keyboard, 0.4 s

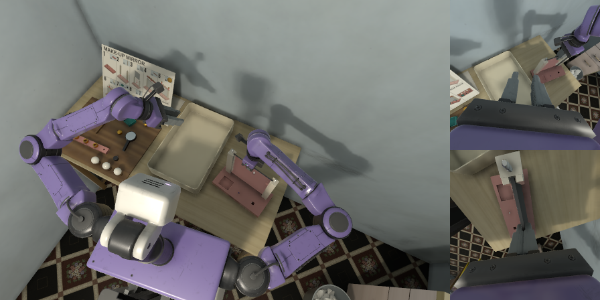R 149 940 392, 1 100 0, 60 0 80, 5. L -135 727 484, 65 71 27, 39 0 -92, 29. Base. Camera 1935, 4 89 45, 100 -4 0

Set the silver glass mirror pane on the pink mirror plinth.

R> f1 z24
